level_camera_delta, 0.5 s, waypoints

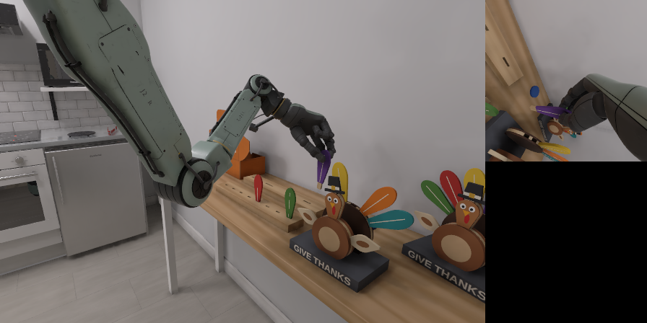R 227 197 722, 42 71 -56, 80 -1 59, 2, tips 20 46 148, 31 67 150, 8 67 150, -13 52 68. Base. Camera 429, 0 28 96, 100 0 0

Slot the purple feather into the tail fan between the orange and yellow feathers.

R557453385509501504498t501509498i499495498m500495497r500500500 B500500500
